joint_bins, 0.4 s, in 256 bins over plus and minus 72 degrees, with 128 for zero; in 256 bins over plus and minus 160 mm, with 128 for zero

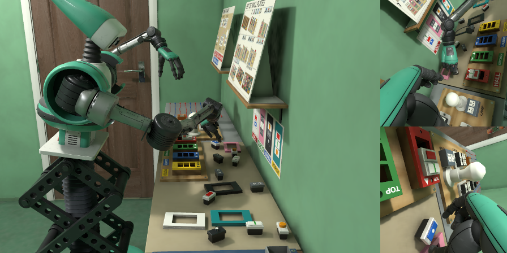R joints 72 4 -71 71 81 -54 -74, 526 192 52, 44 24 -86, -48 88 1, 35, tips 15 12 124, 15 80 125, 6 43 74, -10 40 66, -21 39 60. L joints 100 113 -61 124 125 -82 -27, 320 369 302, 2 0 -100, -71 70 -1, 96, tips 15 12 123, 21 -106 124, 4 -106 125, -13 -107 122, -28 -104 102. Torso joints 219. Base. Camera 369 -1270 546, 3 96 -29, 100 -3 0

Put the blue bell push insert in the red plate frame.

125 127 127 125 127 130 124 70 128 131 128 128 123 128 128 128 128 128 128 128 128 128 128 128 128 128 128 128 128 128 255 128 128 128 128 128 128 128 128 128 128 128 128 128 128 128 128 128 128 128
